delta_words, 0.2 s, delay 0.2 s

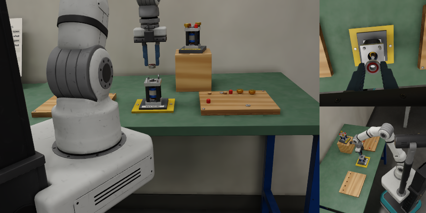R -38 215 1111, 0 100 0, 100 0 -8, 29. Base. Camera 383, -1 33 95, 100 4 0

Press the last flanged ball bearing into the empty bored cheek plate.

R down 21 close 29 B500500500
